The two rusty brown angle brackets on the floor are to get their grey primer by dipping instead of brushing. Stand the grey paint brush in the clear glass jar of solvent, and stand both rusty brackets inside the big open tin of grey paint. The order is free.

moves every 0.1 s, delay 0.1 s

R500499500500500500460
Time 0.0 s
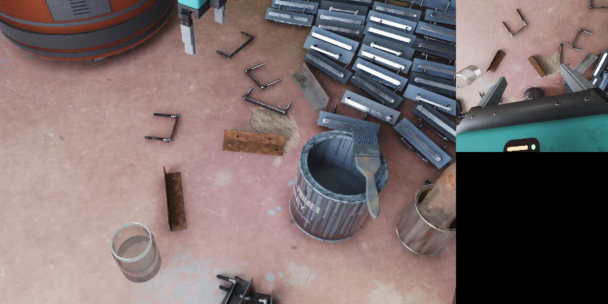C554 R485637426500600500549500587110

R503499497500501500460
R508500492500503500460
R517501483500507500460
R527503473500510501476
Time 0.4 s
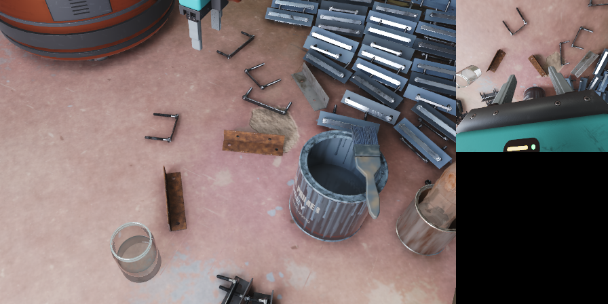C554 R486637425500600500551500586056

R536505464500514501500
R542506457500516501500
R545507454500518501500
R546506452499518501500
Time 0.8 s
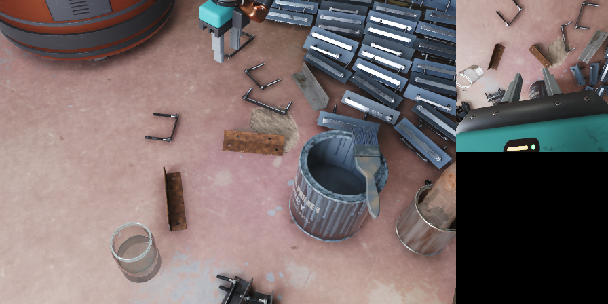C554 R498639413499600501564500577042

R546506452499518501500
R547506452498518501500
R547506452498519500500
R548507452498519500500
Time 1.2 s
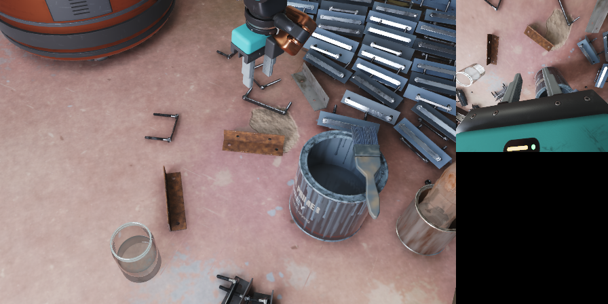C554 R514642396497600501579502562042

R547507451498519500500
R547507451498519500500
R547506451497519500500
R547506451496519500500
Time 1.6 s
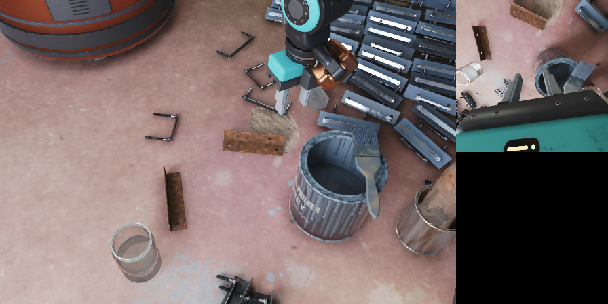C554 R530644380496600500590503543042

R547506451496519499500
R547507451496520499500
R547507451496520498500
R547507451495520498500
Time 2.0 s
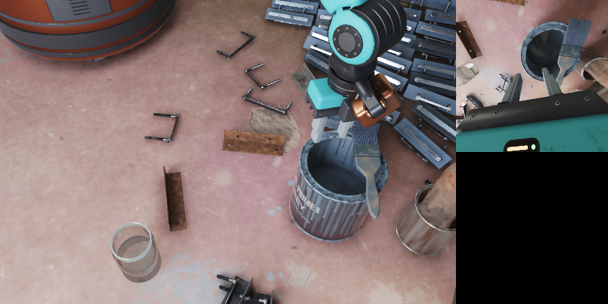C554 R545647363496600497598504521042

R546506453494519497500
R543505456494518497500
R535504464495515497500
R526503473496511497500
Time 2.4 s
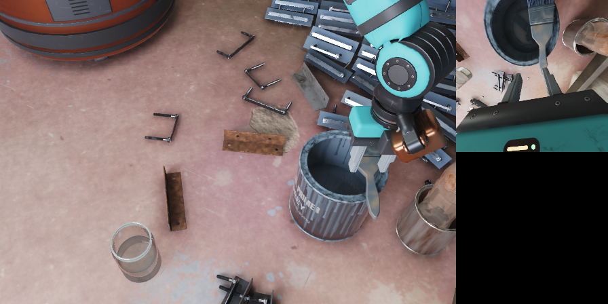C554 R561649348497600493600502499042

R516501484
R508499492498503498500
hold
hold
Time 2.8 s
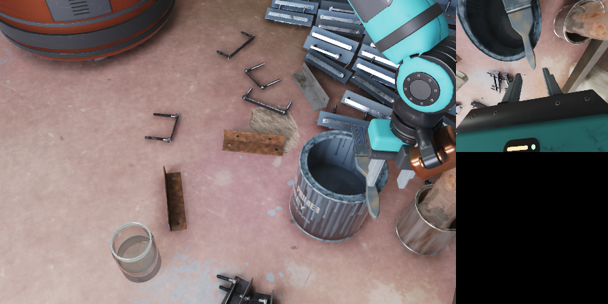C554 R566650342499600490600500491042

hold
hold
R500498501
R500497501
R500496501
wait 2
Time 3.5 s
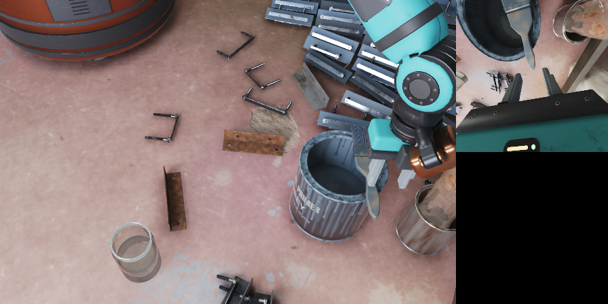C554 R566650342499599490600500491042

hold
R499500501
R499506500
R499515500
R499528498
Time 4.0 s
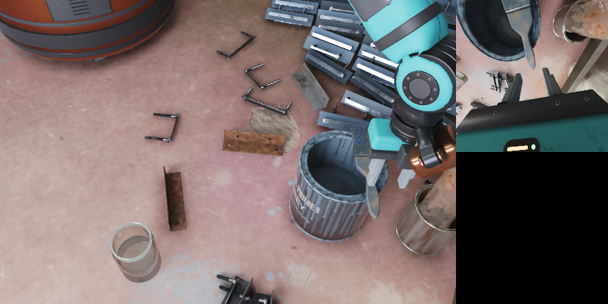C554 R566651342500599490600500491042

R499536498
R499538498
R499534498
R499525499
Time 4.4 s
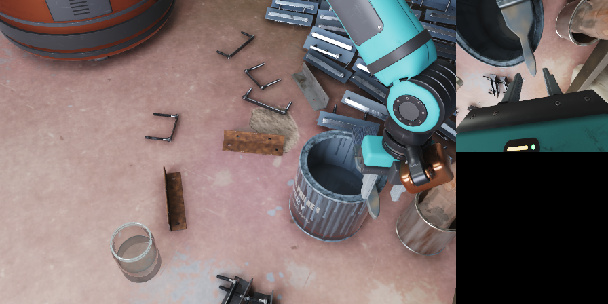C554 R566662341499599490600500491042

R500517499
R500509500
R500503500
hold
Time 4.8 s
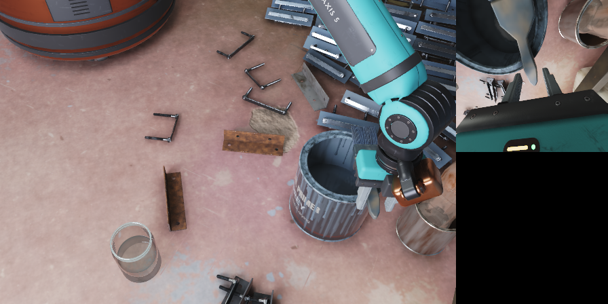C554 R566669341499599490600500491042

hold
R500498500500500500460
R500498500500500500460
R500498501500500500460
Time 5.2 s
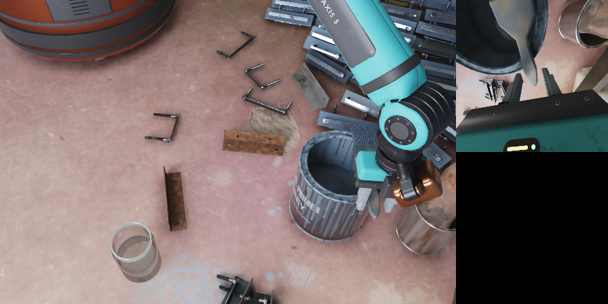C554 R566670341499599490600500491029

hold
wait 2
R499495500
R499490498
R498481496499500500500
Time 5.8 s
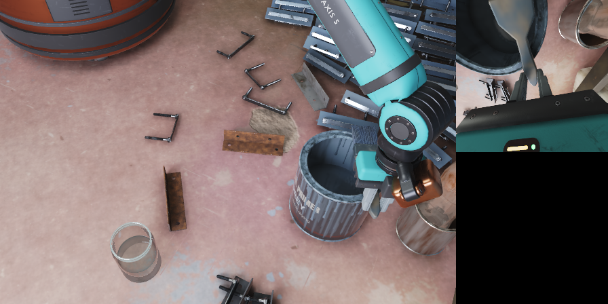C554 R566670341499599490600500491021

R496471494499499499500
R490462492498498498500
R481458492496496496500
R471456491493494493500
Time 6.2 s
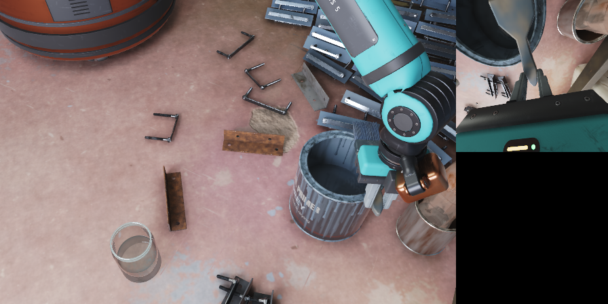C554 R565662339500599489600499492021

R460456492490493491500
R452456493487492490500
R446457493484492489500
R441458493482492489500
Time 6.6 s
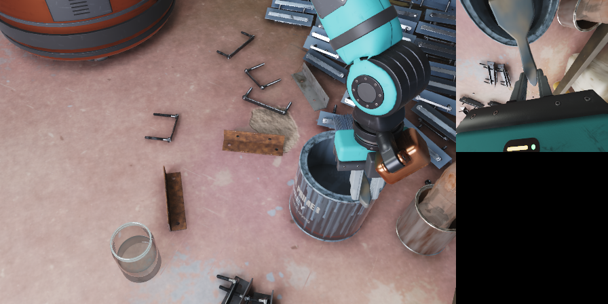C554 R553649336511597479599489500021

R438460492480493489500
R436462492479494490500
R435466492478495491500
R435469492477496492500
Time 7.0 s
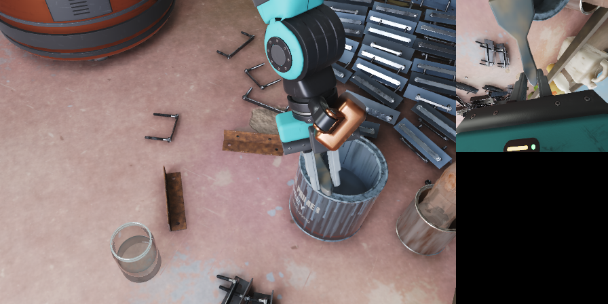C554 R533636333525588459597478513021

R433472491476497494500
R433475491475498495500
R430478490475499496500
R431482491475500497500
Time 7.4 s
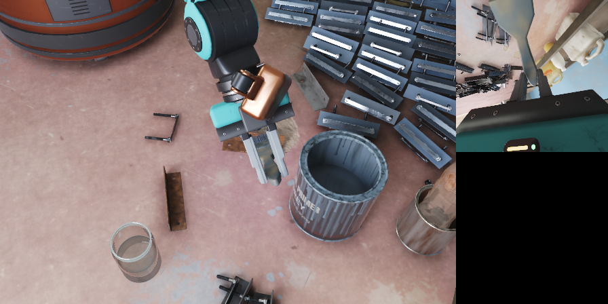C554 R512627330534571439594475523021

R431484491475501498500
R432487492474502499500
R432491492474503500500
R433495493474504501500
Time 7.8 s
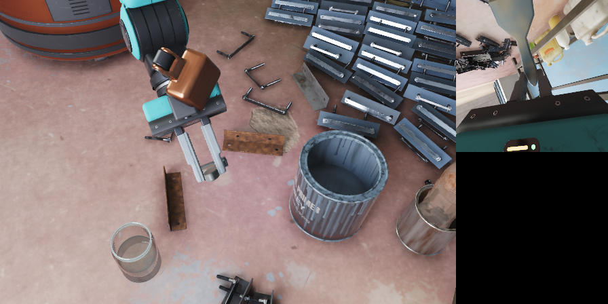C554 R488621327536549421593480530021

R435498493475504502500
R437500493475505503500
R441503494476506503500
R450504496479505503500
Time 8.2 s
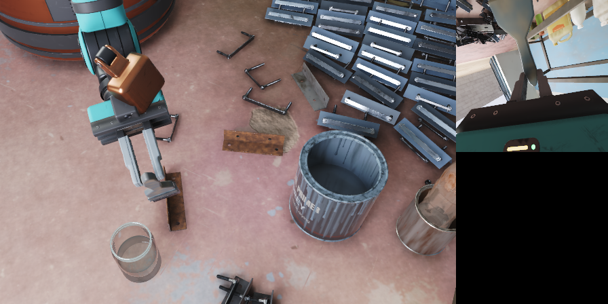C554 R466621324532525409595491530021

R462505498484504502500
R476502499490503502500
R488501499
hold
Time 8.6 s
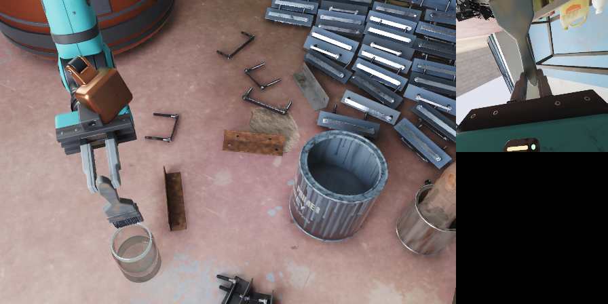C554 R452622323527507404596499527021

R499499500
hold
hold
R500503500499500500500
R500510499
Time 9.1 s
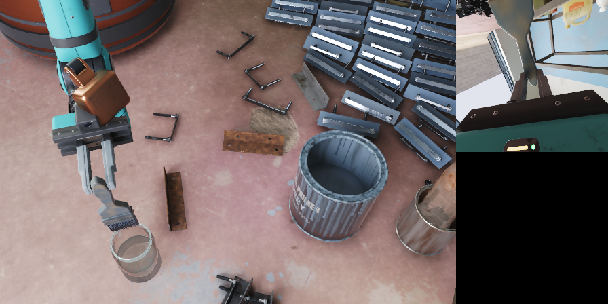C554 R451623323526506404597500526021

R499521499
R499531499
R499539499
R500544499501500500500
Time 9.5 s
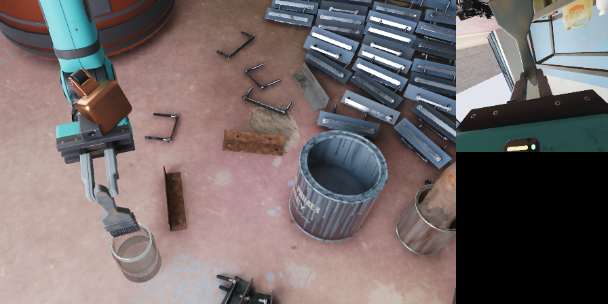C554 R451629322526505404597501526021

R500546498502500500500
R501545497503500500500
R501545496505500501500
R501545495506500501500
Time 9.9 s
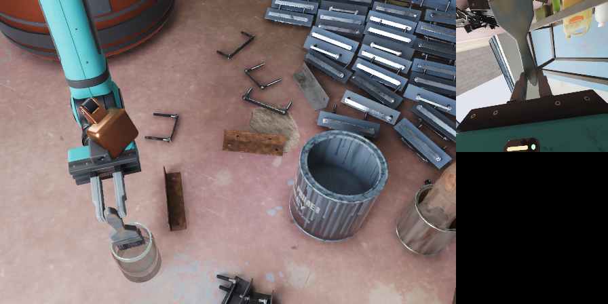C554 R451644322526507404597500526021

R501542496506500502500
R501539497
R501533499503500501500
R500526500
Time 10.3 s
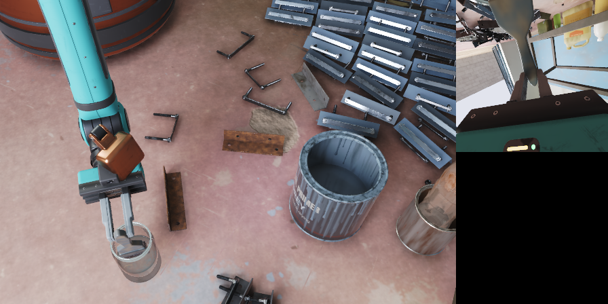C554 R452659320526513404597500526021

R500518501
R500511501
R500505501
hold
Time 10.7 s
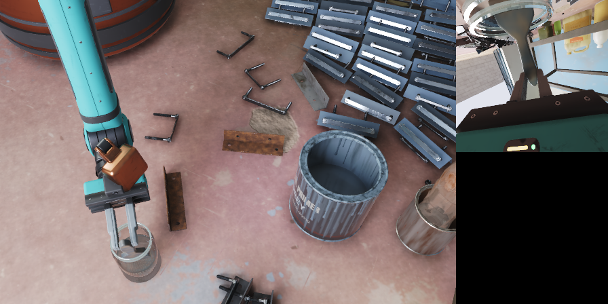C554 R452667320526515404597500526021

hold
R499499500500500500513
hold
hold
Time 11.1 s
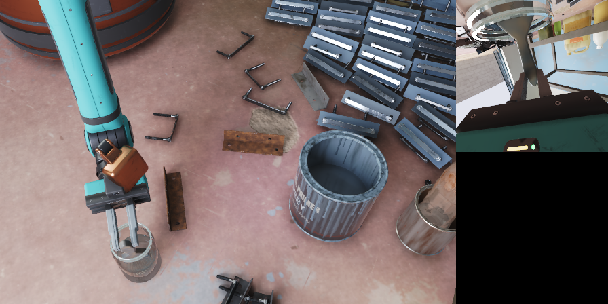C554 R452668320526515404597500526021

R500498501
hold
R499495506
R497493512
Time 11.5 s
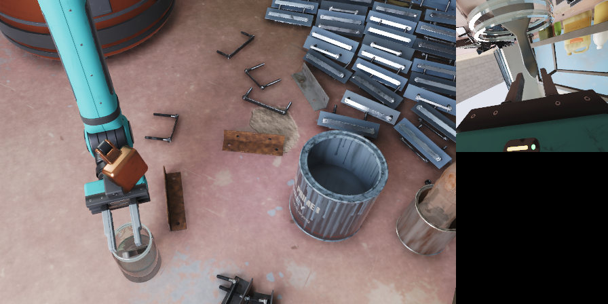C554 R452668320526515404597500526034

R495489523501500500500
R494489532503500501500
R495495542507501501500
R498503547510501502500
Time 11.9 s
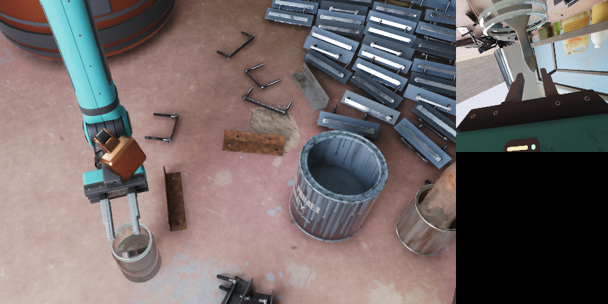C554 R450666326526516405597500526034

R502516551515502503500
R505525553519502504500
R507531554522503505500
R508534556523503505500
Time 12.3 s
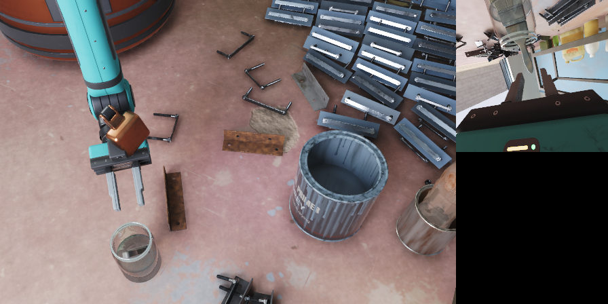C554 R450670342523531408597499524034

R509535558524503505500
R508535560524502505500
R509535561524502505500
R508535561524503505500
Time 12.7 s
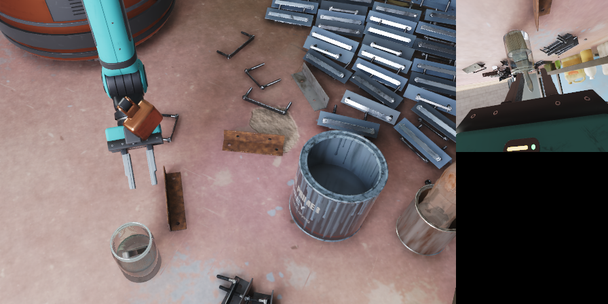C554 R453682361518555418598499521034

R509534559522503505500
R507531555521503505500
R506524545516502504500
R504516532512501503500
